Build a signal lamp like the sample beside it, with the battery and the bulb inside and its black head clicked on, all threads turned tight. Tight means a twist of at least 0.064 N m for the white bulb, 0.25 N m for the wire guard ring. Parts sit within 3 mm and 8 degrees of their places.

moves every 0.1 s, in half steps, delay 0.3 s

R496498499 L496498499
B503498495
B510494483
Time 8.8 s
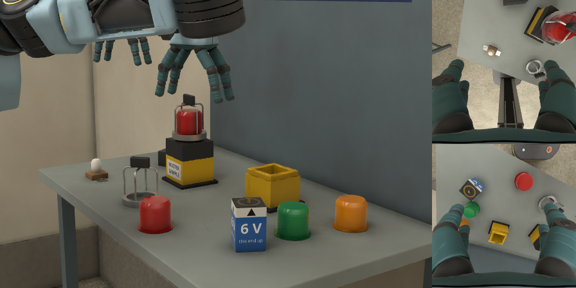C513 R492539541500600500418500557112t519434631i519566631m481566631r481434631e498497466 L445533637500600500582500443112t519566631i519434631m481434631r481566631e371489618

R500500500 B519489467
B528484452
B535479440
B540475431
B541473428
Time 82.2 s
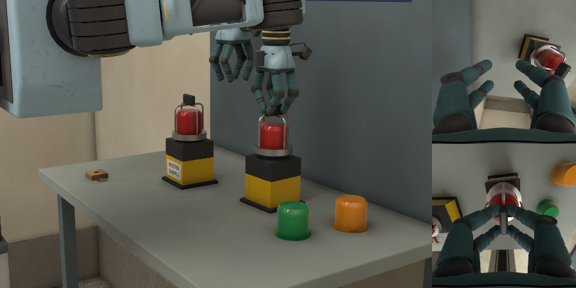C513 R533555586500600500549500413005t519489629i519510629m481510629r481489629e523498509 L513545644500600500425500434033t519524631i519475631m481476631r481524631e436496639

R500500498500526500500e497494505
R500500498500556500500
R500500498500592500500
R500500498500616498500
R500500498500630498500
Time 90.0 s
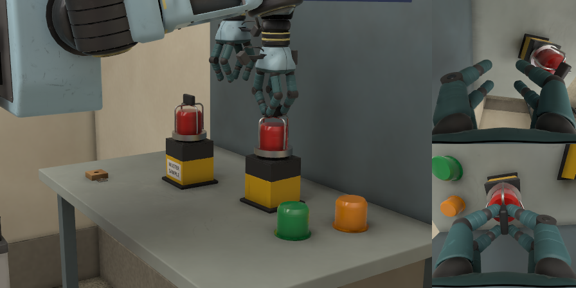C513 R533555586500600500452500588005t519489629i519510629m481512630r481491629e522492510 L513545644500600500425500434033t519524631i519475631m481476631r481524631e436496639

R498496498500498500500t500507497i500489495m500488495r500511495
R498496498500486500500t500499500i500501500m500501500r500499500
R499498496500470500500t500497500i500503500m500503500r500497500
R499498496500444500500t500495500i500504500m500505500r500496500
R499498496500418500500t500484500i500516500m500516500r500484500
R497498496500390500500t500486501i500518500m500514500r500481500
R498500498500370500500i500516501m500510501
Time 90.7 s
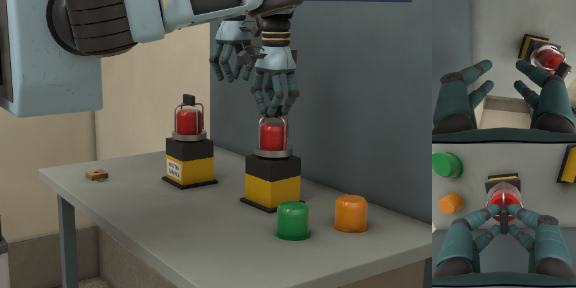C513 R533555586500600500445500584011t519486630i519513630m481514630r481487630e522492510 L513545644500600500425500434033t519524631i519475631m481476631r481524631e436496639

R498500498500358500500i500506501r500494501
R500500498500352500500i500500501r500500501
R500498498500348500500m500501500
R499498496500348500500
R499498496500348500500r500501500
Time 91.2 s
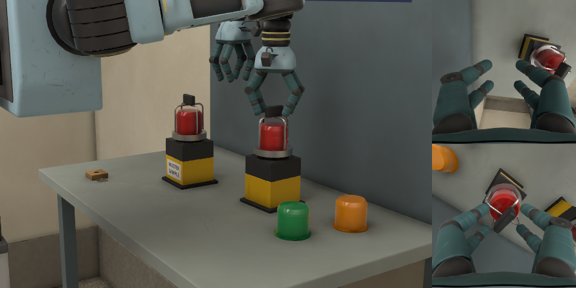C513 R533555586500600500402500522043t519471631i519531631m481528631r481469631e523493510 L513545644500600500425500434033t519524631i519475631m481476631r481524631e436496639

R497498496502348500500
R497498496502348500500
R497500496502348498500
R498500498500348498500
R498500498500350500500
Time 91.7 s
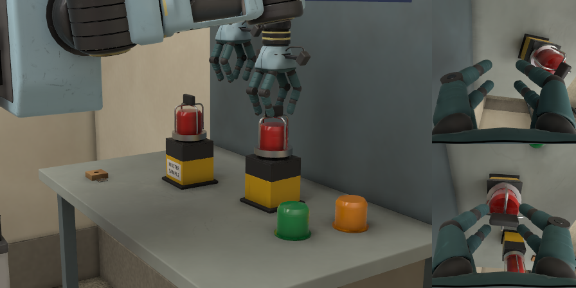C513 R533555586500600500423499436042t519471631i519529631m481529631r481471631e523495510 L513545644500600500425500434033t519524631i519475631m481476631r481524631e436496639

R498500498500362500500
R500498498500380500500
R499498496502418500500
hold
hold
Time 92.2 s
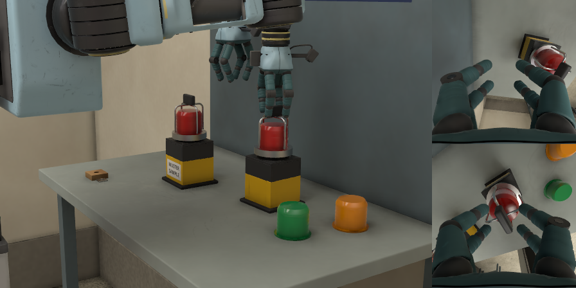C513 R533555586500600500513500401042t519471631i519529631m481529631r481471631e523497509 L513545644500600500425500434033t519524631i519475631m481476631r481524631e436496639

R498500498500494500500
R498500498
hold
Rt500505500i500494500m500494500r500506500
Rt500511500i500488500m500488500r500512500
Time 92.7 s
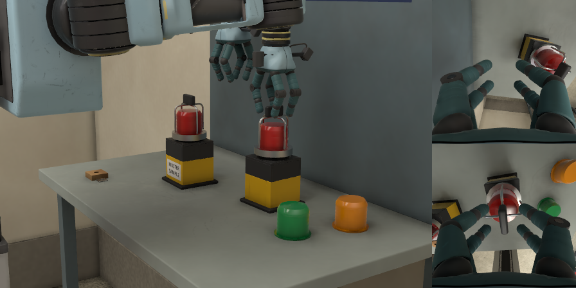C513 R533555586500600500547500412042t519471631i519529631m481529631r481471631e523497509 L513545644500600500425500434033t519524631i519475631m481476631r481524631e436496639

R499498496500502500500t500511500i500488500m500488500r500512500
R499498496500514500500t500511500i500488500m500488500r500512500
R500498498500530500500t500503500i500495499m500496499r500505499
R498498498500556500500t500512496i500481492m500481492r500519492
R498500498500582500500t500503499i500495498m500494498r500505498
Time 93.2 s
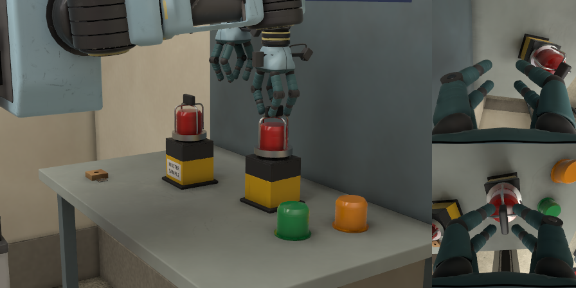C513 R533555586500600500546500411021t519482631i519519631m481518631r481481631e523498509 L513545644500600500425500434033t519524631i519475631m481476631r481524631e436496639

R497500496500610500500t500514494i500481491m500479490r500519491
R498498498500630500500t500523488i500469480m500466478r500531480
R498498498500642500500t500527484i500463473m500460471r500537473e496492503
R498498498500648500500
R498498498500652500500
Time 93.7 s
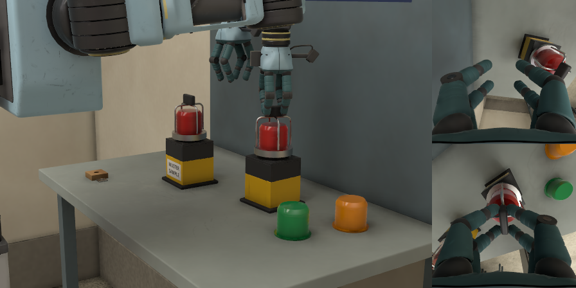C513 R533555586500600500501500400007t519487630i519510629m481513630r481490629e523497509 L513545644500600500425500434033t519524631i519475631m481476631r481524631e436496639

R498498498500654500500
R500500498500654500500
R500500498500652498500
R500500498500652498500
R500500498500652500500e495488507
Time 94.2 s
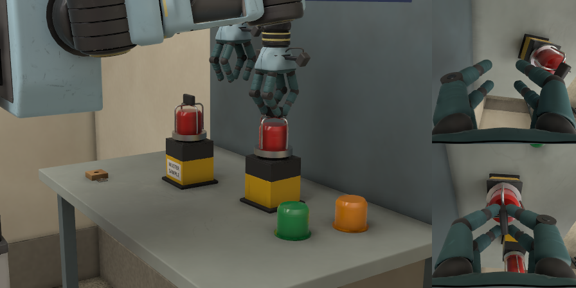C513 R533556586500600500417500444005t519488629i519509629m481512630r481490629e523496509 L513545644500600500425500434033t519524631i519475631m481476631r481524631e436496639

R500500498500654500500
R499500496500650500500
R499500496500638500500
R499500496500618500500
R499498496500582500500
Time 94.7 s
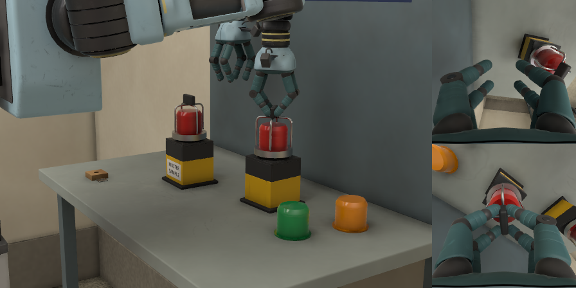C513 R533556586500600500405500532005t519488629i519509629m481512630r481490629e523494510 L513545644500600500425500434033t519524631i519475631m481476631r481524631e436496639

hold
R499498496500520500500
hold
hold
hold
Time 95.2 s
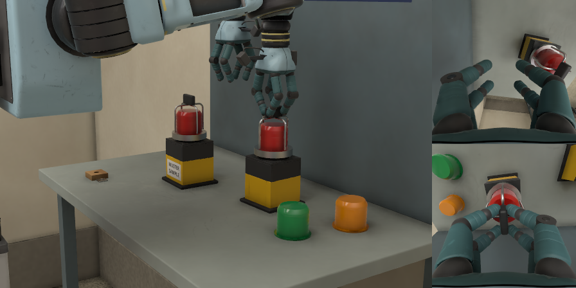C513 R533556586500600500451500587005t519488629i519509629m481512630r481490629e522492510 L513545644500600500425500434033t519524631i519475631m481476631r481524631e436496639

Rt500519490i500471481m500469481r500529481
R499496496500498500500t500507497i500489495m500489495r500511495
R499496496500486500500t500499500i500501500m500501500r500499500
R499498496500470500500t500497500i500503500m500503500r500497500
R500498498500444500500t500495500i500504500m500505500r500495500
R500498498500418500500t500485501i500516501m500515501r500484501
R498500498500390500500i500518501r500481501
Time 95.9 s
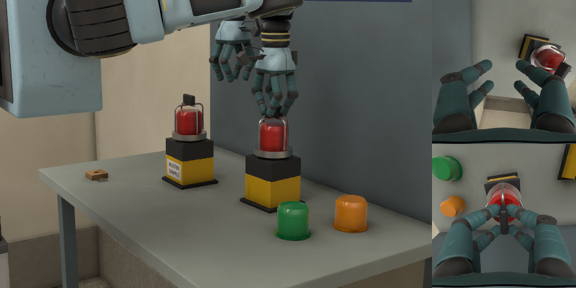C513 R533556586500600500452500588007t519488629i519511629m481513630r481490629e522492510 L513545644500600500425500434033t519524631i519475631m481476631r481524631e436496639

R497500496500370500500i500516500r500486500
R497500496500358500500i500506500r500494500
R497498496500352500500i500500501r500500501
R498498498500348500500t500499501i500498501r500501501
R500498498500348500500i500498500
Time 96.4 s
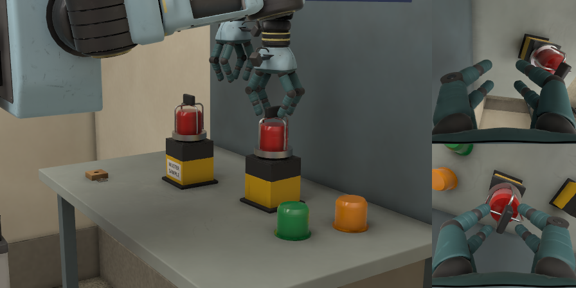C513 R533556586500600500413500549040t519473630i519529631m481527631r481471631e522494510 L513545644500600500425500434033t519524631i519475631m481476631r481524631e436496639

R500500498500348500500
R500498498500348500500
R499500496502346498500
R497498496502346500500
R497500496502348500500
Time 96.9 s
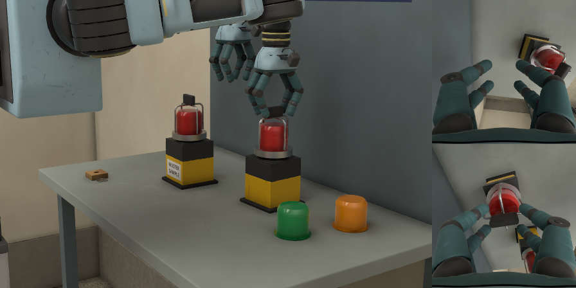C513 R533556586500600500407500462042t519471631i519529631m481529631r481471631e523496510 L513545644500600500425500434033t519524631i519475631m481476631r481524631e436496639

R497498496500350500500
R498498498500362498500
R498498498500382500500
R498500498500418500500
hold
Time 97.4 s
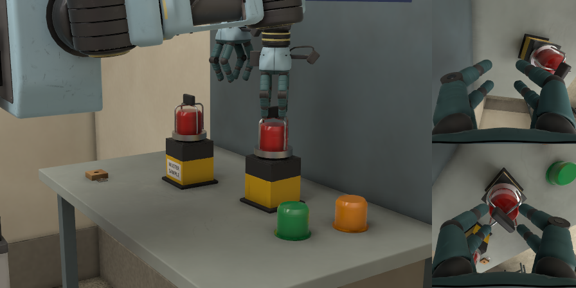C513 R533556586500600500494500400042t519471631i519529631m481529631r481471631e523497509 L513545644500600500425500434033t519524631i519475631m481476631r481524631e436496639

hold
R499498496
hold
hold
Rt500507500i500494500m500494500r500506500
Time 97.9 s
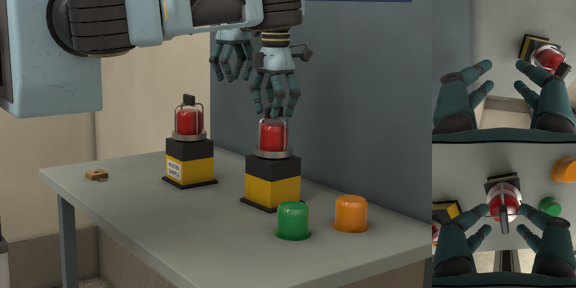C513 R533556586500600500546500411042t519471631i519529631m481529631r481471631e523498509 L513545644500600500425500434033t519524631i519475631m481476631r481524631e436496639

R497500496500502500500t500513500i500488500m500488500r500512500
R497500496500512500500t500513500i500488500m500488500r500512500
R497500496500528500500t500513500i500488500m500488500r500513500
R500500498500554500500t500506500i500495500m500495500r500506500
R500498498500580500500t500501500i500495500m500495500r500506500e496492503
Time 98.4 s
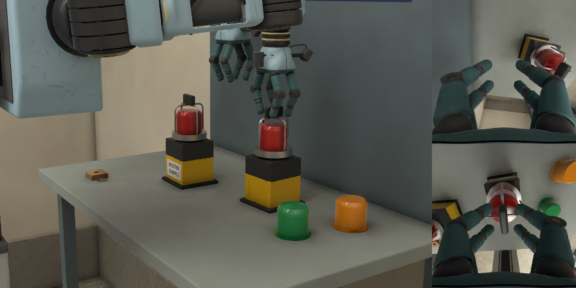C513 R533555586500600500547500412031t519477632i519524631m481524631r481476631e523498509 L513545644500600500425500434033t519524631i519475631m481476631r481524631e436496639

R499500496500606500500t500503499i500499500m500498499r500502499
R499500496502626500500t500515493i500483492m500481491r500518491
R499502496502638500500t500526487i500469481m500466480r500532480
R499500496500646500500t499530481i500461471m500459470r500539470
R499500496500648500500i500462471
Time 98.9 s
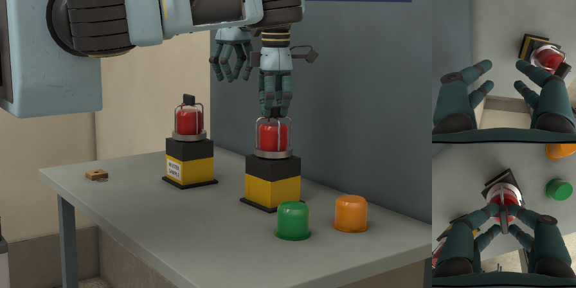C513 R533556586500600500503500400010t519486632i519513631m481514631r481488631e523497509 L513545644500600500425500434033t519524631i519475631m481476631r481524631e436496639

R499500496500648500500m500461471
R497502496500648500500
R497502496500648500500r500537471
R497502496500648500500
R497502496500648500500
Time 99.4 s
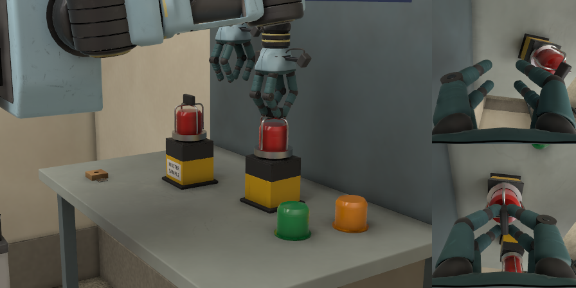C513 R533556586500600500420500441005t518490630i519511630m481512630r481490630e523496509 L513545644500600500425500434033t519524631i519475631m481476631r481524631e436496639

R497502496500648500500e495490507
R497502496500646500500
R497502496500634500500
R497502496500616502500
R497502496500590502500
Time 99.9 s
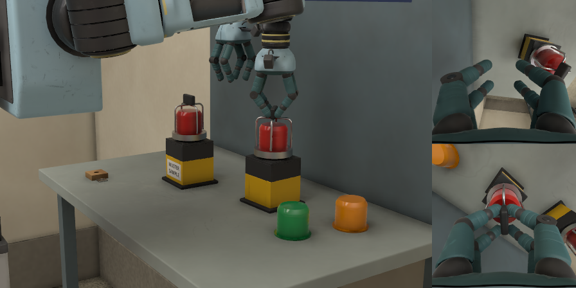C513 R533556586500600500403500525005t518490630i519511630m481512630r481490630e523495509 L513545644500600500425500434033t519524631i519475631m481476631r481524631e436496639

R498502498500566500500
R498502498500540500500
hold
Rt501529483i500464473m500460470r500536473
hold
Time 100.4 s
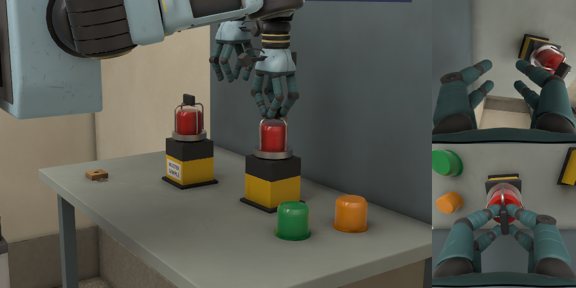C513 R533556586500600500448500585005t518489630i519510629m481512630r481491629e522493510 L513545644500600500425500434033t519524631i519475631m481476631r481524631e436496639

hold
hold
R498500498500500500500
hold
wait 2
R498498498500500500500
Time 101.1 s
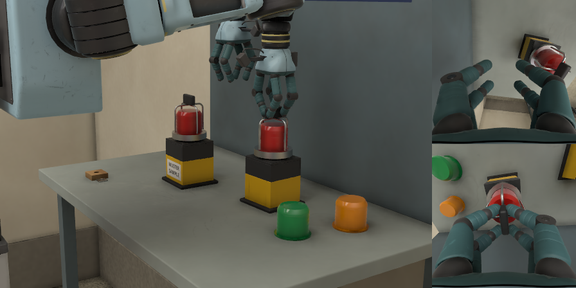C513 R533556586500600500452500588005t519488630i519510629m481513630r481492629e522493510 L513545644500600500425500434033t519524631i519475631m481476631r481524631e436496639

hold
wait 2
R498500498500504500500t500521489i500472483m500469481r500527483
Rt500506497i500491496m500490496r500509496
R498500498500506500500t500499500i500501500m500501500r500499500
R497496496t500497500i500503500m500503500r500497500
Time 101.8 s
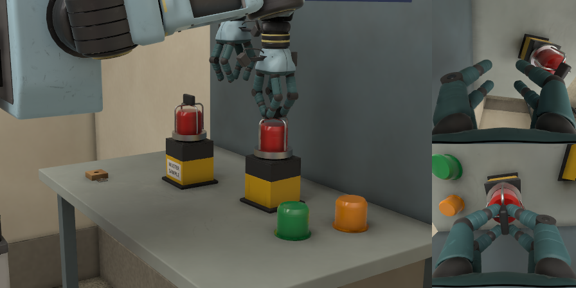C513 R533556586500600500451500587005t519489630i519510629m481512630r481491629e522493510 L513545644500600500425500434033t519524631i519475631m481476631r481524631e436496639

R499484496t500495500i500505500m500505500r500494500
R499468496t500493500i500509500m500507500r500490500
R496442491i500508501r500491501
R492420481m500503500r500494501
R481408453500498500500t500499500
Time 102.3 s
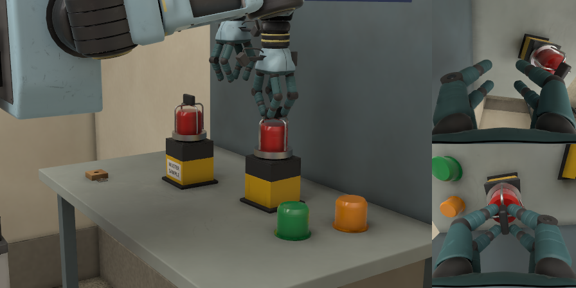C513 R533556586500600500453500588011t519485631i519512630m481516631r481488630e522493510 L513545644500600500425500434033t519524631i519475631m481476631r481524631e436496639

R471406420
R461418389
R456434372
R453458368498498502500
R455478378
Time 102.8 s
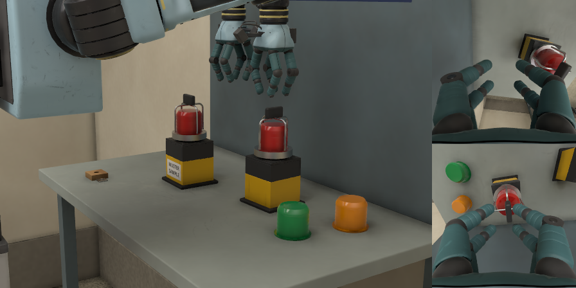C513 R532544582500600500453500588025t519479631i519520631m481521631r481479631e523486503 L513545644500600500425500434033t519524631i519475631m481476631r481524631e436496639

R464500403
R473514430
R482516459
R490512479
hold
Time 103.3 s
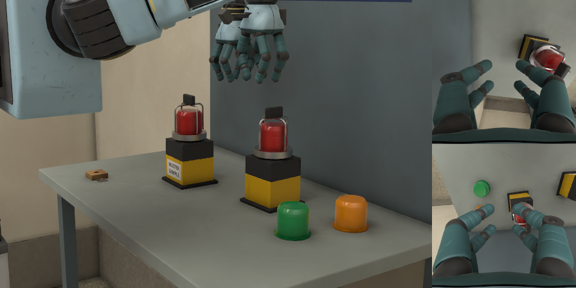C513 R524534559501600501452499588026t519479631i519520631m481521631r481479631e526481481 L513545643500600500425500434033t519524631i519475631m481476631r481524631e436496639

R497502496
hold
hold
hold
hold
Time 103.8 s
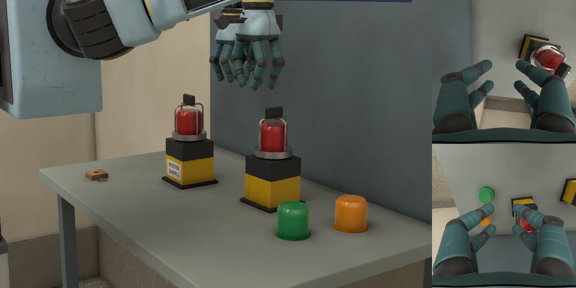C513 R521536553500600500452500588026t519479631i519520631m481521631r481479631e526482476 L513545644500600500425500434033t519524631i519475631m481476631r481524631e436496639

hold
hold
hold
hold
hold
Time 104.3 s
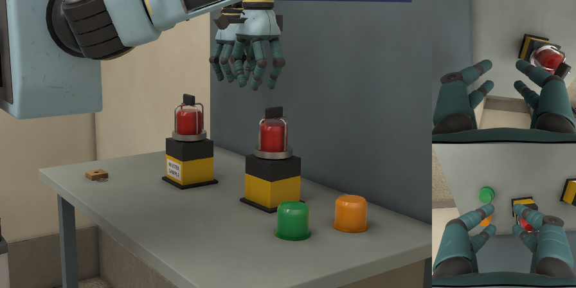C513 R521536553500600500452500588026t519479631i519520631m481521631r481479631e526482476 L513545644500600500425500434033t519524631i519475631m481476631r481524631e436496639

hold
hold
hold
hold
hold
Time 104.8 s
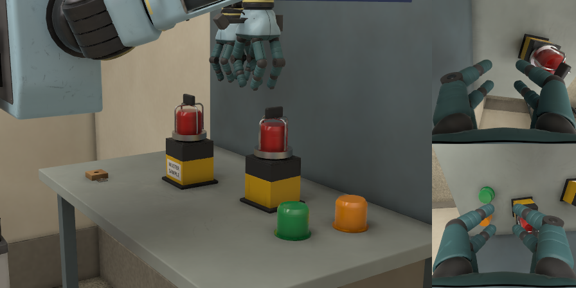C513 R521536553500600500452500588026t519479631i519520631m481521631r481479631e526482476 L513545644500600500425500434033t519524631i519475631m481476631r481524631e436496639

done
